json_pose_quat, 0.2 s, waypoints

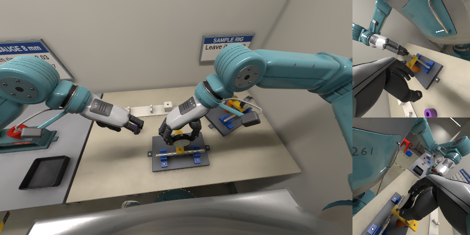R 302 -37 993, -12 0 -99, -4 100 1, 48, tips 16 14 124, 22 77 125, 4 77 125. L 358 130 981, 16 -3 -99, 19 98 0, 44, tips 16 -17 124, 21 -76 126, 4 -76 125. Base. Head -6 55. Camera 157 -8 1309, 57 -6 -82, -10 -99 0
{"right": {"position": [0.302, -0.037, 0.993], "rotation": [0.060, 0.022, -0.998, -0.002], "gripper": 0.048, "thumb": [0.016, 0.014, 0.124], "index": [0.022, 0.077, 0.125], "middle": [0.004, 0.077, 0.125]}, "left": {"position": [0.358, 0.130, 0.981], "rotation": [0.081, 0.095, 0.992, -0.008], "gripper": 0.044, "thumb": [0.016, -0.017, 0.124], "index": [0.021, -0.076, 0.126], "middle": [0.004, -0.076, 0.125]}, "base": [0.000, 0.000, 0.000], "head": [-0.105, 0.955]}

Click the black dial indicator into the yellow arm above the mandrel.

{"right": {"position": [0.302, -0.037, 0.994], "gripper": 0.033, "thumb": [0.016, 0.035, 0.120], "index": [0.021, 0.065, 0.123], "middle": [0.004, 0.071, 0.124]}, "left": {"position": [0.357, 0.130, 0.981], "thumb": [0.015, -0.017, 0.124], "index": [0.020, -0.076, 0.126], "middle": [0.004, -0.077, 0.125]}}
